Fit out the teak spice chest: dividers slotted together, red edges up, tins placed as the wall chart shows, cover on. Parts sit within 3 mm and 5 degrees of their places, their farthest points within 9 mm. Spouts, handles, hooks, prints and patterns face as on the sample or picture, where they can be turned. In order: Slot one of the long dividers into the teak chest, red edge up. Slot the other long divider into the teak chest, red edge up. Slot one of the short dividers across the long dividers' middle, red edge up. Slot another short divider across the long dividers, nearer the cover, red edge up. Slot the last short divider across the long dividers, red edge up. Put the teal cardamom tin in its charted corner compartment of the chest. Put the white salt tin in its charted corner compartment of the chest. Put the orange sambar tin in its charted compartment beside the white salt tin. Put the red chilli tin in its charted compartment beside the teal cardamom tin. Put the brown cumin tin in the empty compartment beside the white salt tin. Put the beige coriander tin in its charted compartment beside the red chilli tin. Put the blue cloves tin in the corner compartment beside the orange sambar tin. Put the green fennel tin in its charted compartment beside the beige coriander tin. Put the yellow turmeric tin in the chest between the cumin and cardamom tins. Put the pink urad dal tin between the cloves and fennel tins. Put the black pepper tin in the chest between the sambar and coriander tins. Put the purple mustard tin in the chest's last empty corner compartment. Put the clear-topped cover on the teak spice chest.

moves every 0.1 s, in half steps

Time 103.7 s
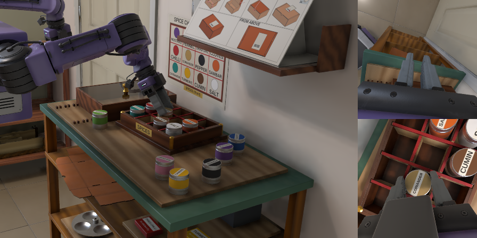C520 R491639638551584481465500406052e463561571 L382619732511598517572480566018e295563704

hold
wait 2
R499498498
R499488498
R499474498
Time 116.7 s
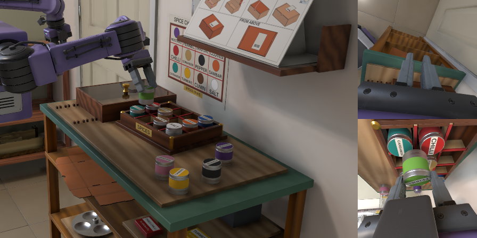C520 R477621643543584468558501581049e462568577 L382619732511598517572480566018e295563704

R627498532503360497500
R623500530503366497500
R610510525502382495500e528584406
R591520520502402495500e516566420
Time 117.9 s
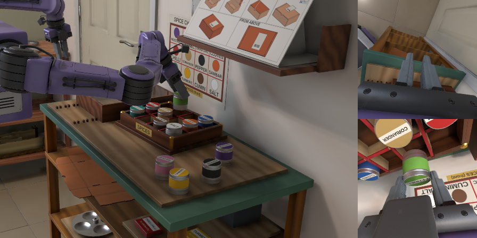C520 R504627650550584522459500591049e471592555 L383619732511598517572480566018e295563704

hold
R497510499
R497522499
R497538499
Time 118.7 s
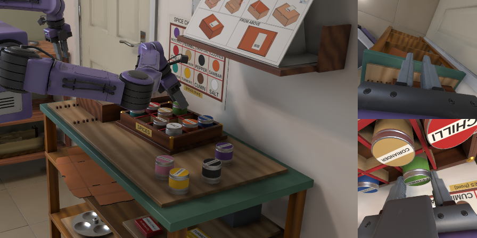C520 R503636650550584522459500591049e470595554 L383619732511598517572480566018e295563704

R500526500
hold
hold
hold
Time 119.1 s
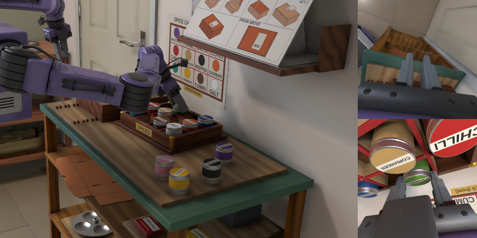C520 R503639650550584522459500591049e470597554 L382619732511598517572480566018e295563704

R500502500500500500513
hold
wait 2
R500498500
R500488500
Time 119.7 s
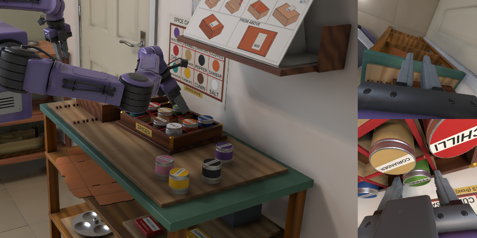C520 R503639650550584522459500591062e470597554 L383619732511598517572480566018e295563704

R500476500
R499466498
R499464494501500502505
R499474478499500503500
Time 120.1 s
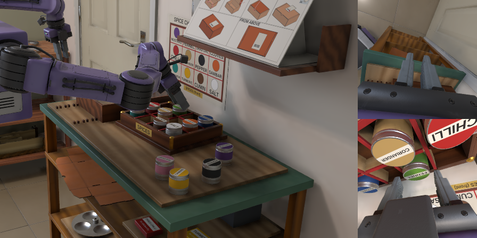C520 R503635650550584522459500591064e470595554 L383619732511598517572480566018e295563704

R501484458498502505500e506494464
R499494426496502511500e506500436
R499498393496504515500e505498405
R498500360493504519500e501492381
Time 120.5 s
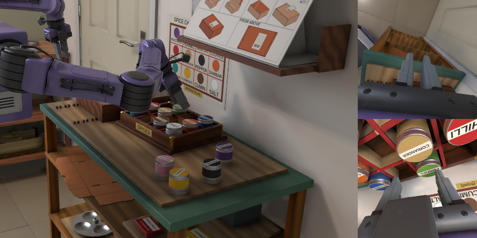C520 R503633641546586521460500592067e471594546 L383619732511598517572480566018e295562704

R498500341492504521500e493486363
R498500327493504523500e481478353
R498500323491506524500e470474351
R498500321491506524500e458470354
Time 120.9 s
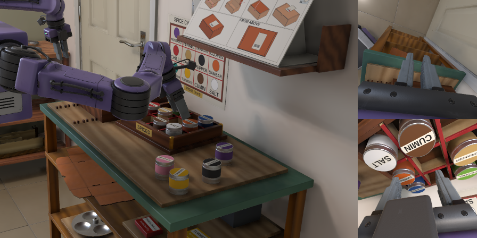C520 R503633615537591517462498592067e469591524 L383619732511598517572480566018e295563704

R496500322489506525500e448472366
R496500322489506525500
R496500322489506525500
R498500321491506524500
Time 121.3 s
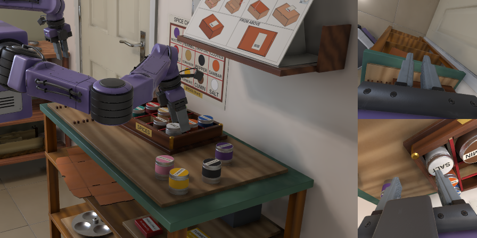C520 R503633588526596511465498594067e460586503 L383619732511598517572480566018e295562704

R498500321491506524500
R498500321491506524500
R498500321489506525500
R497500324489506525500
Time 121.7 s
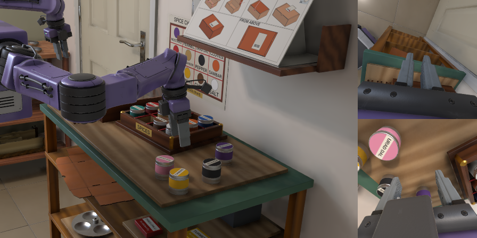C520 R502633561514599506468498595067e447580488 L383619732511598517572480566018e295562704

R497502330490506522500
R497506350491506519500
R497514374492504517500
R499522410
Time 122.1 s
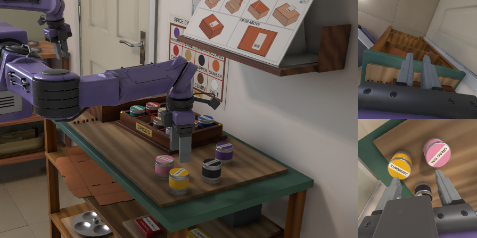C520 R502634536503600502471499596067e437576480 L382619732511598517572480566018e295562704

R498524444497502508500
R499520470
hold
R499506494498500501500
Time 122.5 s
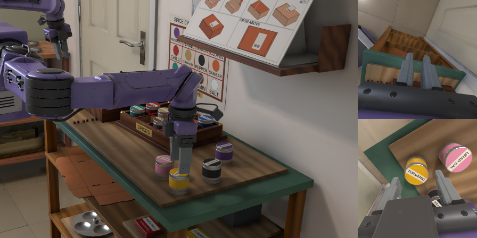C520 R502637529500600501472499596067e434575479 L383619732511598517572480566018e295562704

R499502498
hold
hold
R501508502
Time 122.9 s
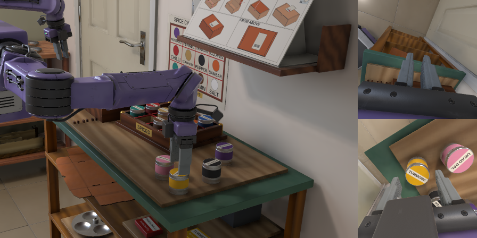C520 R502637529500600500472500596067e435575479 L383619732511598517572480566018e295562704

R501518502499500498500
R501530502
R500536500
R500534500
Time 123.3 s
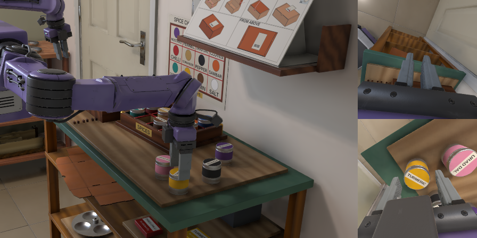C520 R502642529500600499472501596067e435576479 L383619732511598517572480566018e295562704

R500526500
R500514500
R500506500500500500472
R500502500
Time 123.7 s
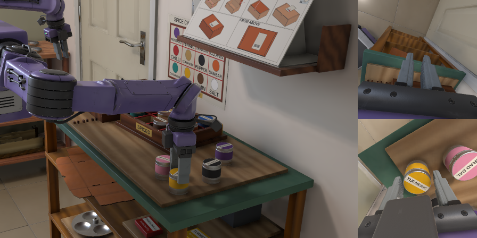C520 R502644529500600499472501596049e435576479 L383619732511598517572480566018e295562704

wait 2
R500498500
R500488500
R500472500
R499440503500502500500
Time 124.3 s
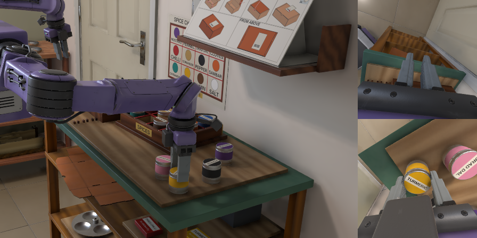C520 R502643529500600500472501596049e435576479 L383619732511598517572480566018e295562704

R496414511500506500500
R492398530500518500500
R484402556500532500500
R476424592500552500500
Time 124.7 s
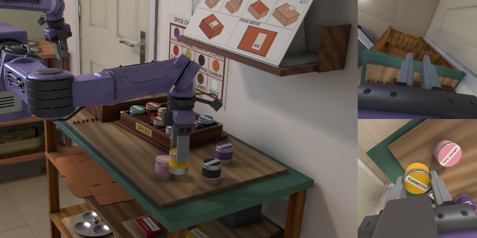C520 R501629533501600500479500598049e436576480 L382619732511598518572480566018e295562704

R469452624500568500500
R461476647500582500500
R459490661500590500500
R455496668500596500500e591542584
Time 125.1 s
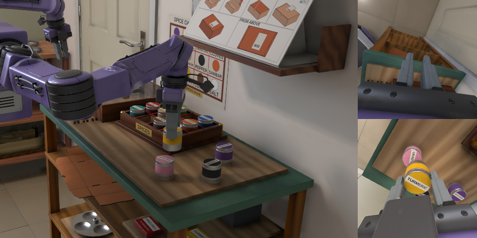C520 R496623553501600499518501598049e446578487 L383619732511598518572480566018e295562704

R454498670503598501500e591546599
R454498670502598499500e590544611
R454498670502598499500e584540627
R454500670500598500500e576526633
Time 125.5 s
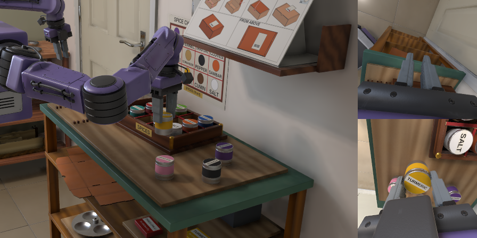C520 R489623580500600499565501576049e461585503 L383619732511598518572480566018e295563704

R454500670502598499500e565510638
R454500670502598499500e554500647
R455498668502596499500e541488644
R457498656502590499500e529482641
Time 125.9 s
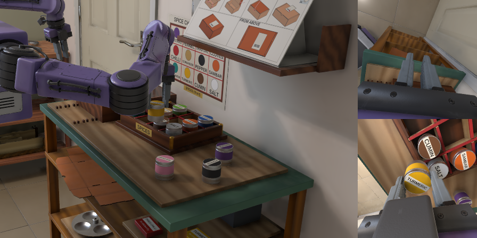C520 R482623606500600499594500534049e470586526 L383619732511598518572480566018e295562704

R463502640502582499500e517482629
R471512610502566499500
R479524580502548499500
R488532547502530499500
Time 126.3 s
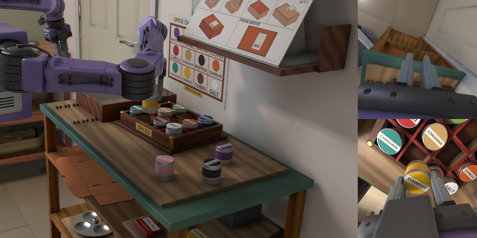C520 R477624626500600499600500497049e472584543 L382619732511598517572480566018e295562704

R495532522
R499524507
hold
hold
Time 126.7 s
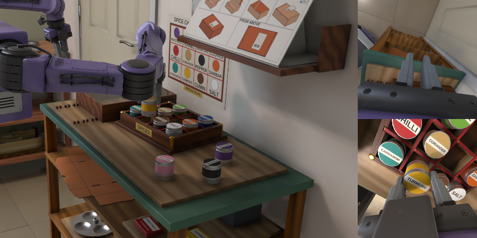C520 R476629628500600500599500490049e472586546 L383619732511598517572480566018e295562704

hold
hold
R501510497
R501522497
R501538497e498524496
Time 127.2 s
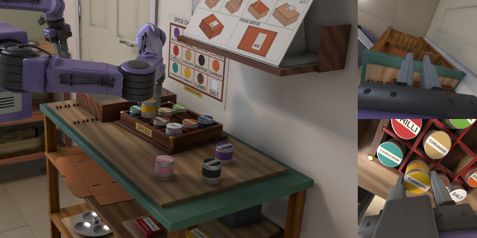C520 R476630628500600500599500490049e472586545 L383619732511598517572480566018e295562704

R501548497e497532499
R500552500
R500548500
R500538500
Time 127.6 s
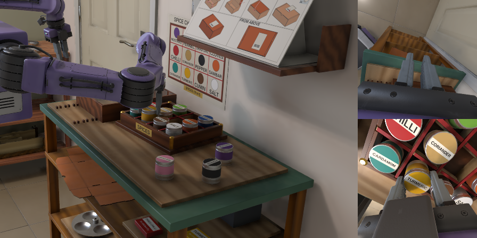C520 R476637628500600500599500490049e472591545 L383619732511598517572480566018e295563704

R499526498
R499514498
hold
hold
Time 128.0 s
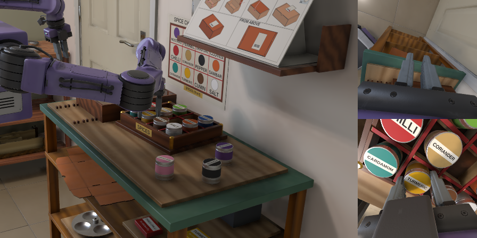C520 R476641628500600500599500490049e471592544 L383619732511598517572480566018e295563704

hold
R500502500500500500514
hold
hold
hold
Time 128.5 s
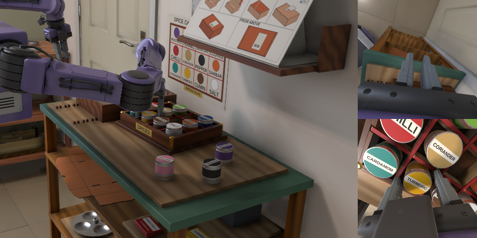C520 R476641628500600500599500490063e471592544 L383619732511598517572480566018e295563704

R500492500
R500480500
R501466497501502502500
R500454491503506501500
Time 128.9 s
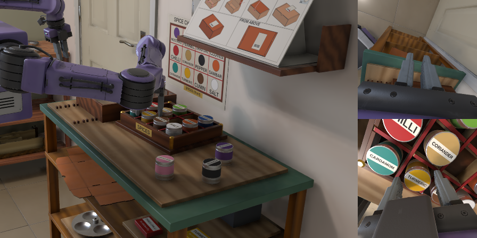C520 R476638628500600500599500489063e472591544 L383619732511598517572480566018e295563704

R504456476507522506505e502482466
R508468455513542509500e499492435
R513484428518566516500e491498394
R518494404522590525500e478500356
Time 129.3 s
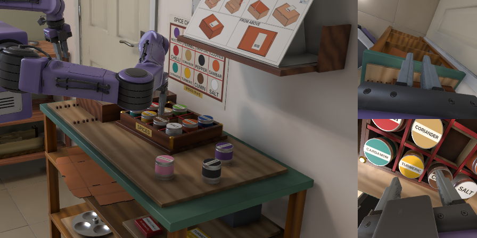C520 R478633621496600508594507467068e472589536 L382619732511598517572480566018e295563704

R522498384526606534500e461492333
R523500373526616543500e443488326
R524498368523620551500e427476329
R523498367519620557500e414470344
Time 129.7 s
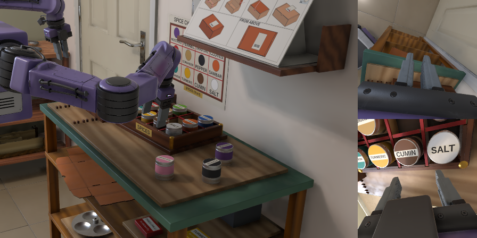C520 R481633602484595528554532422068e464587510 L383619732511598517572480566018e295563704

R525498366516618563500
R525498368512614569500
R527500367509610577500
R527500367507606583500
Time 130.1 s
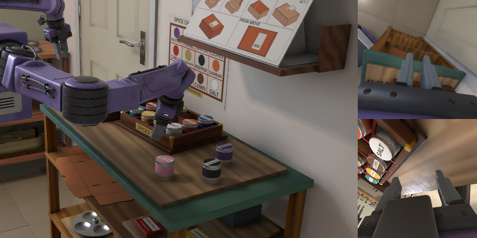C520 R485633581474584547485545412068e450582490 L382619732511598517572480566018e295563704

R525500368505600588500
R525500368502596591500e439466457
R523498377499586590500e459474473
R521498392496572583500
